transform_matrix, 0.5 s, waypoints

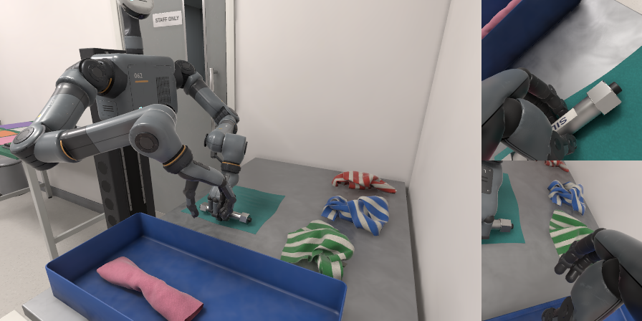R 589 -308 951, 0 0 -100, 67 74 0, 45, tips 17 16 124, 26 78 125, 6 78 125, -15 78 121. L 498 -113 820, 0 20 -98, 0 98 20, 17, tips 18 -31 123, 25 -65 124, 6 -64 125, -14 -65 120. Base. Camera 920 -754 1260, -45 83 -32, 88 48 0
right matrix: -0.738 0.674 0.002 0.589 0.674 0.738 0.005 -0.308 0.002 0.004 -1.000 0.951; gripper: 0.045; thumb: 0.017 0.016 0.124; index: 0.026 0.078 0.125; middle: 0.006 0.078 0.125; ring: -0.015 0.078 0.121
left matrix: -1.000 0.000 0.002 0.498 0.000 0.979 0.203 -0.113 -0.002 0.203 -0.979 0.820; gripper: 0.017; thumb: 0.018 -0.031 0.123; index: 0.025 -0.065 0.124; middle: 0.006 -0.064 0.125; ring: -0.014 -0.065 0.120
base: 0.000 0.000 0.000

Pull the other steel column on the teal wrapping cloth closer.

right matrix: -0.739 0.674 0.002 0.589 0.674 0.739 0.005 -0.308 0.002 0.005 -1.000 0.951; thumb: 0.017 0.015 0.124; middle: 0.006 0.077 0.125
left matrix: -1.000 0.000 0.002 0.498 0.000 0.991 0.134 -0.093 -0.002 0.134 -0.991 0.831; gripper: 0.002; thumb: 0.021 -0.063 0.109; index: 0.023 -0.046 0.117; middle: 0.006 -0.053 0.120; ring: -0.014 -0.061 0.119
